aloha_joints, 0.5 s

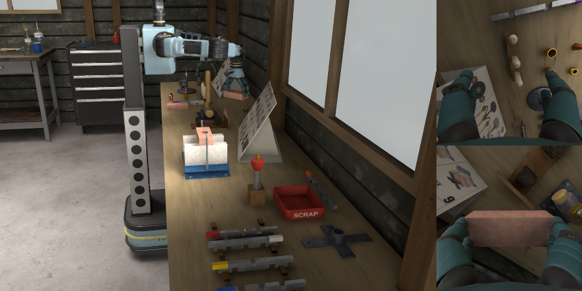R joints 92 40 -99 108 88 -82 -63, 441 -123 177, 1 0 -100, -65 76 -1, 112, tips 19 -70 128, 19 72 128, -19 72 128, -19 -71 128. L joints 83 98 -92 117 87 -82 9, 356 434 174, -1 -1 -100, -98 19 0, 112, tips 19 66 131, 19 -66 131, -19 -66 131, -19 66 131. Torso joints 752. Base. Camera 23 -2096 677, 15 92 -37, 99 -16 0
[1.457, 1.702, -1.610, 2.050, 1.524, -1.431, 0.158, 1.00, 0.019, 0.066, 0.131, 0.019, -0.066, 0.131, -0.019, -0.066, 0.131, -0.019, 0.066, 0.131, 1.604, 0.706, -1.736, 1.893, 1.537, -1.423, -1.092, 1.00, 0.019, -0.070, 0.128, 0.019, 0.072, 0.128, -0.019, 0.072, 0.128, -0.019, -0.071, 0.128, 0.752, 0.000, 0.000, 0.000]

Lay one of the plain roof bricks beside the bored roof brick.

[1.453, 1.716, -1.652, 1.977, 1.504, -1.380, 0.266, 1.00, 0.019, 0.066, 0.131, 0.019, -0.066, 0.131, -0.019, -0.066, 0.132, -0.019, 0.066, 0.132, 1.668, 1.086, -1.743, 2.099, 1.566, -1.480, -0.613, 1.00, 0.019, -0.035, 0.134, 0.019, 0.011, 0.132, -0.019, 0.012, 0.132, -0.019, -0.012, 0.131, 0.753, 0.000, 0.000, 0.000]
